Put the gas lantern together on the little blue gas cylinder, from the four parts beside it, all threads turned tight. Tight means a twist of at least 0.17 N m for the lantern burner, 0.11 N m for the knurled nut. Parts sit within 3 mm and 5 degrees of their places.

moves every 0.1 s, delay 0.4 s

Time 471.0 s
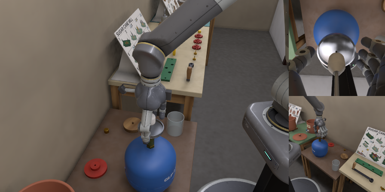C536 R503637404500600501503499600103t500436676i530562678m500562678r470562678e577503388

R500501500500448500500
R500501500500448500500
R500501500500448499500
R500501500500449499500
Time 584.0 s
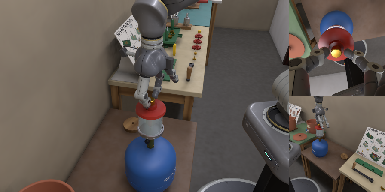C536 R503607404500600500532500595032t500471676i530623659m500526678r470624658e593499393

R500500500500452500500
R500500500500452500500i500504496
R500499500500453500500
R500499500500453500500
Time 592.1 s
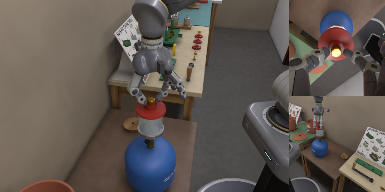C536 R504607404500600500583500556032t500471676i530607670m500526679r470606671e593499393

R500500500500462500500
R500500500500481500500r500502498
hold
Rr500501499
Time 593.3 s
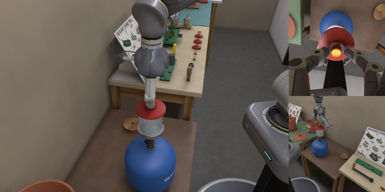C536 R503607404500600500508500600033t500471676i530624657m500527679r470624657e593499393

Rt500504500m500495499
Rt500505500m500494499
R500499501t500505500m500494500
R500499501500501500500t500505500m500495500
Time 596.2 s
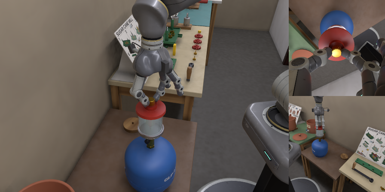C536 R503608404500600500580500560018t500477676i530596676m500518678r470597676e593499393

R501499501500521500500
R501499500500519500500
R501499501500515500500
R500500501500509500500
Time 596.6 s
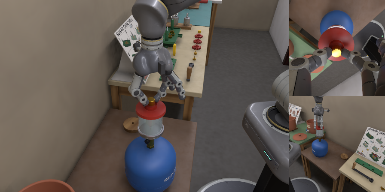C536 R504608404500600500592500538018t500477676i530595676m500518678r470596676e593499392

R500500502
hold
hold
R500500500500500500500
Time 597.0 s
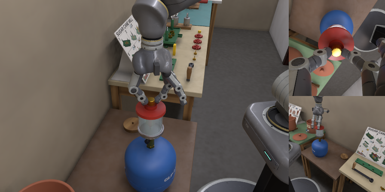C536 R504608403500600500598500517018t500477676i530595676m500518678r470596676e593499392

hold
R500500501
hold
R500500500500500500500
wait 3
Rt500518493i500499500m500473488r500499500
Rt500506498i500499500m500490497
Rt500499500i500501500m500501500r500501500
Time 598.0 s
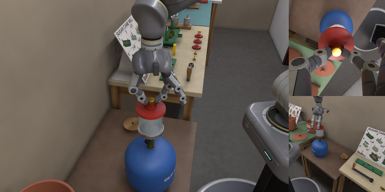C536 R504608403501600500598499518021t500476676i530596676m500520678r470596676e593499392

Rt500498500i500501500m500502500r500501500
Rt500497500m500503500
Rt500496500m500503500
Rt500487500i500514492m500513500r500514492
Rt500489500i500517490r500517490
Ri500516490r500519489
Rt500497500i500516489r500515489
Ri500513490r500512491
hold
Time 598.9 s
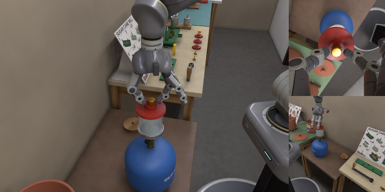C536 R504608403500600500598500518042t500466676i530606671m500531678r470606670e593499392

R500498500i500503497r500504496
R500488501500501500500i500505496
R500478502r500502498
R500472502i500503497
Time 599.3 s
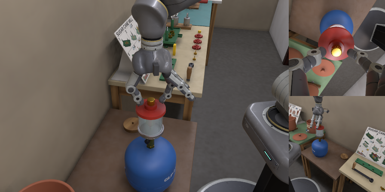C536 R504608403500600500598500518048t500463676i530621660m500534678r470623658e593499392

R500472501
R500472500
R500472500500500500500
R500476500
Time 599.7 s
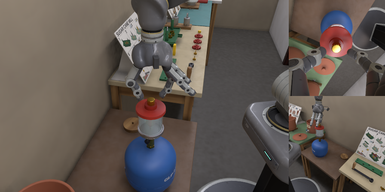C536 R504599404500600500599500517048t500463676i530625657m500534678r470622660e596498393

R500482500
R500490500
hold
hold
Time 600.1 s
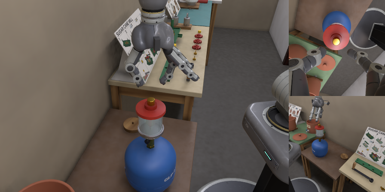C536 R504587404500600500599500517048t500463676i530625657m500534678r470623659e600498393

hold
hold
R498495513501500503500
R496489526503500507500
R495485534503500509500
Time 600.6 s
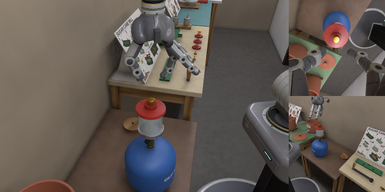C536 R504585404500600500599500517048t500463676i530625657m500534678r470623659e600498393

R495485536504500510500
R494485536504500510500
R495486535504499509500
R496488528503499507500
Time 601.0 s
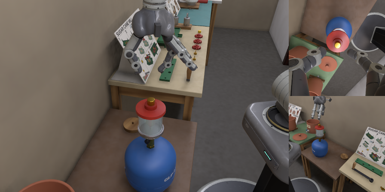C536 R502581413492600503598508517048t500463676i530625657m500534678r470623659e604498394

R497491520502500506500
R498495510
R499499503501500501500
hold
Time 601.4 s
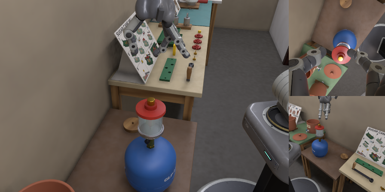C536 R499575428479597508596520519048t500463676i530625657m500534678r470623659e608498395

hold
hold
hold
hold
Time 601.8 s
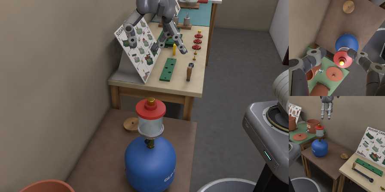C536 R498574431476597509596522519048t500463676i530625657m500534678r470623659e609498395

hold
hold
hold
hold
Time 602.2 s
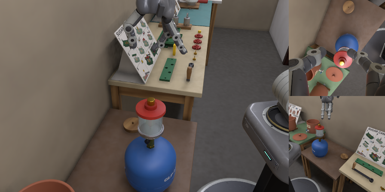C536 R498574431476597509596522519048t500463676i530625657m500534678r470623659e609498395

hold
hold
hold
hold
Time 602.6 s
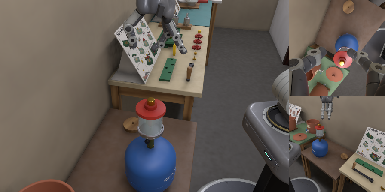C536 R498574431476597509596522519048t500463676i530625657m500534678r470623659e609498395

done
